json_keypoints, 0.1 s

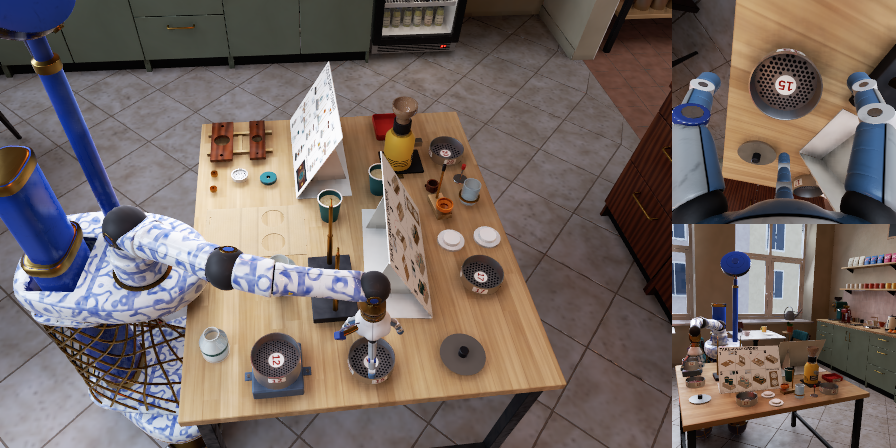R 693 -175 876, 6 -1 -100, 0 100 -1, 142, tips 0 -82 146, 71 41 147, -71 41 147. Base. Camera 608 -828 2106, -2 65 -76, 100 6 2
{"arm": {"points": [685.8, -173.8, 996.2, 693.3, -256.3, 877.4, 693.1, -94.2, 875.4], "thumb": [0.0, -82.0, 146.4], "index": [70.9, 40.7, 146.6], "middle": [-71.4, 41.5, 146.9]}, "base": [0.0, 0.0, 0.000]}

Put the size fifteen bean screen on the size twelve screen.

{"arm": {"points": [685.0, -172.9, 991.8, 693.6, -256.4, 873.8, 693.3, -94.3, 870.5], "thumb": [0.0, -81.9, 146.4], "index": [70.7, 40.4, 146.7], "middle": [-71.2, 41.5, 146.9]}}
